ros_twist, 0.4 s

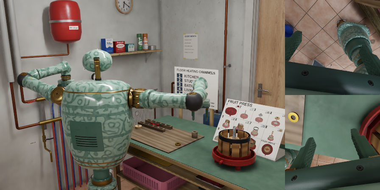R 238 -561 204, 2 -1 -100, -11 -99 1, 68. L 360 376 295, 0 0 -100, 0 -100 0, 110. Base. Camera -1399 -614 714, 95 23 -21, 23 -97 -3

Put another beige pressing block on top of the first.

right_twist: {linear: {x: 0.132, y: 0.192, z: -0.054}, angular: {x: 0.00, y: 0.00, z: -0.28}}
right_gripper: {position: 0.068}
left_twist: {linear: {x: 0.000, y: 0.000, z: 0.000}, angular: {x: 0.00, y: 0.00, z: 0.00}}
left_gripper: {position: 0.110}
cmd_vel: {linear: {x: 0.000, y: 0.000}, angular: {z: 0.000}}
